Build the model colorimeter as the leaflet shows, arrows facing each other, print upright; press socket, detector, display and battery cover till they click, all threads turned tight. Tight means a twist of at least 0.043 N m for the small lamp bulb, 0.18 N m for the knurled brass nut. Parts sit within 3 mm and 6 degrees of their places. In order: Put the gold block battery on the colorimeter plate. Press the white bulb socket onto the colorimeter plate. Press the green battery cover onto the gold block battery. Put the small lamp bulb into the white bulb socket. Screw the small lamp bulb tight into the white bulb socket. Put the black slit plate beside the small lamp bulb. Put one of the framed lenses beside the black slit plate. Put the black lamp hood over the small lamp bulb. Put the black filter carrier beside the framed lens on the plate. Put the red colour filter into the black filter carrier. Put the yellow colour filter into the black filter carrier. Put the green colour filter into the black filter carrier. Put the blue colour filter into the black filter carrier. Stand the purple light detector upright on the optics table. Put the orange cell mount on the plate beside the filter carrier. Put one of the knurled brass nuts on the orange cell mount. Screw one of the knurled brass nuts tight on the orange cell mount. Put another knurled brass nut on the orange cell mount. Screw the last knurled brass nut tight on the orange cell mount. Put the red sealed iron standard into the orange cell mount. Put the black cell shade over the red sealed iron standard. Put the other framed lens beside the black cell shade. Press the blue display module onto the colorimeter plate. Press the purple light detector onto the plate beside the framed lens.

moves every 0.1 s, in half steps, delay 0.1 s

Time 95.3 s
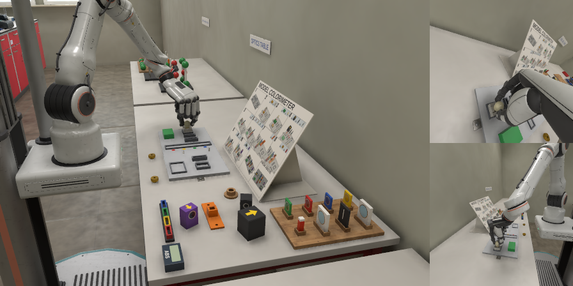C523 R469633614500600501585500447006t512547677i531584678m509563599r486559588l469558579e408503554

Rt511508498i495493498
hold
Rt503498499i498503499
Rt501496499i499505499
Rt498496500i501504500
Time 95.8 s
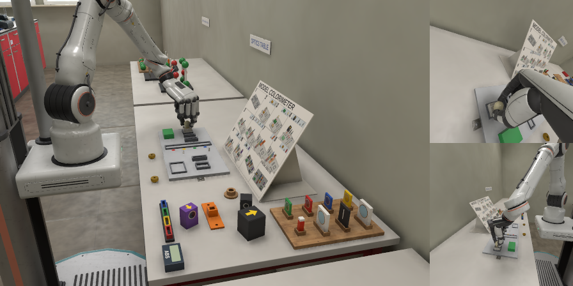C523 R469633614500600500585500447011t522543677i523588678m509563599r486559588l469558579e408503554

Rt492499500i508502500
Rt485503500i514497500
Rt483508500i515493500
Rt489509500i510492500
Rt498509499i503492499
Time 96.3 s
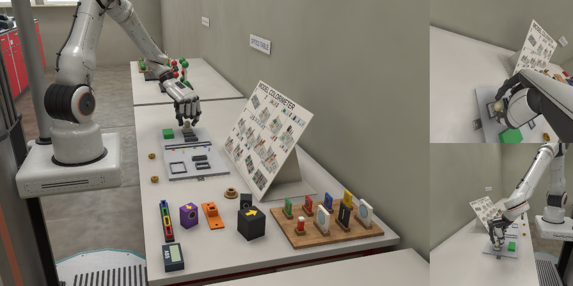C523 R469633614500600501585500447011t507543677i537588678m509563599r486559588l469558579e408503554

Rt505509499i497491498
Rt507509499i494491498
Rt508505500i496495499
Ri496496499
Rt509504499i496496498
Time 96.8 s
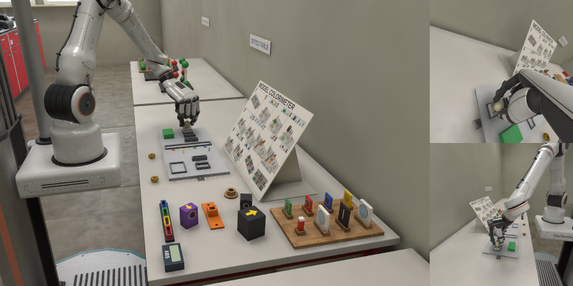C523 R469633614500600501585500447000t505551677i537580677m509563599r486559588l469558579e408503554

Rt510504499i494497498
Rt511504499i493497498
Rt512505498i493496498
Rt512507498i493495498
Rt511508497i494493497
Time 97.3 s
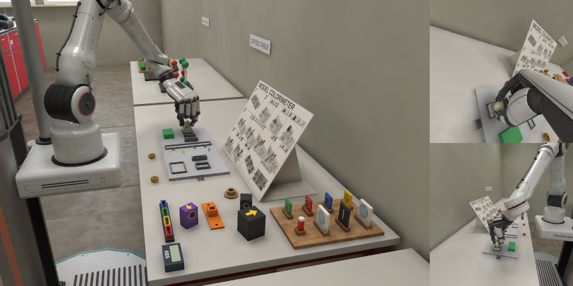C523 R469633614500600500585500447008t515545677i528586678m509563599r486559588l469558579e408503554

Ri496493498
Rt503499500i498502500
Rt501496500i499505500
R500498500t500496500i500505500
Rt495497500i505503500
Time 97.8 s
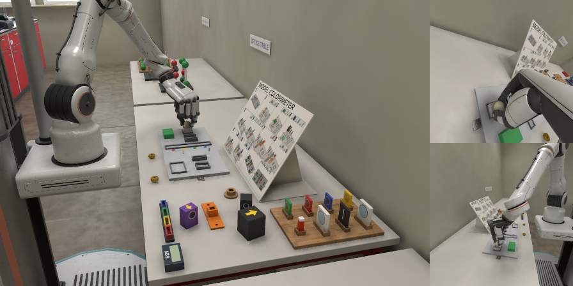C523 R469633614501600500585500447012t522542677i522589678m509563599r486559588l469558579e408503554

Rt488501500i512499500
Rt484506500i516494500
Rt486509500i513492500
Rt494509499i506492499
Rt502509499i498491499
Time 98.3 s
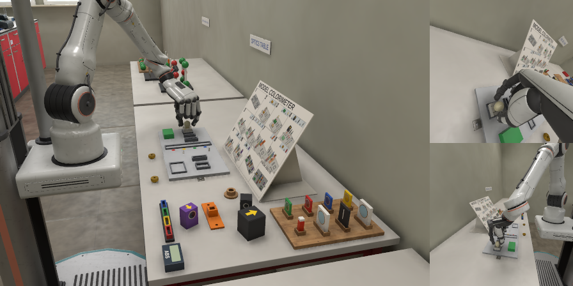C523 R469633614500600501585500447006t503547677i541585678m509563599r486559588l469558579e408503554

Rt507509499i495490498
Rt508506500i495493499
Rt508505500i496496499
Rt509505499i496497498
R500500498t509505499i495497498
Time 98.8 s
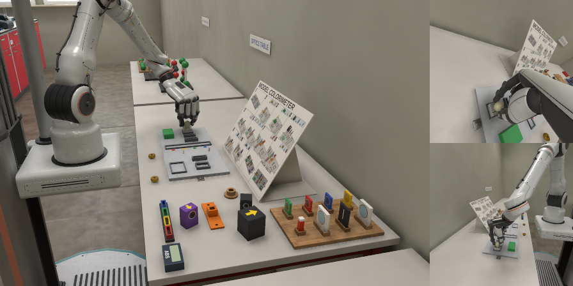C523 R469633614500600501585500447000t506550677i537580678m509563599r486559588l469558579e408503554

Rt511505498i494497497
Rt511505498i493496498
Rt512506498i493495498
Rt511507498i494494498
Rt509508498i495493498
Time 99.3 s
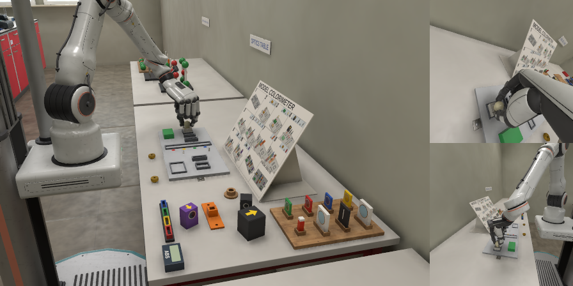C523 R469633614500600500585500447008t515545677i528586678m509563599r486559588l469558579e408503554

Rt504500500i496501500
Rt503497500i498504500
Rt502496499i500505499
Rt498497499i503504499
Rt490499500i509501500
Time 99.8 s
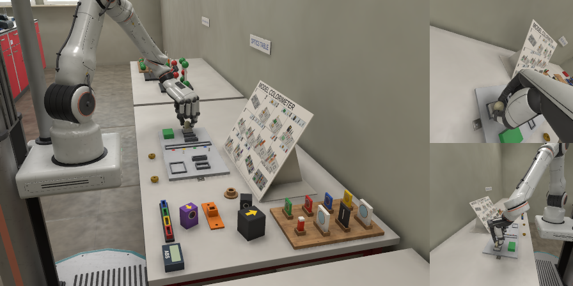C523 R469633614500600501585500447014t523542677i522590677m509563599r486559588l469558579e408503554

Rt484504500i514496500
Rt484508500i515492500
Rt491509500i509492500
Rt499509500i501492500
Rt506510499i496491498
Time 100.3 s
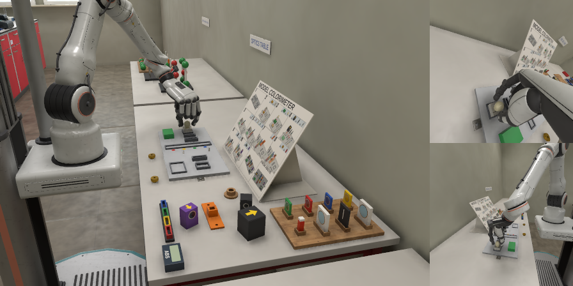C523 R469633614500600501585500447004t503548677i541584677m509563599r486559588l469558579e408503554

Rt507509499i494491498
Rt507505500i496495499
Rt508504500i496496499
Rt509504499i496497498
Rt510504498i494497497
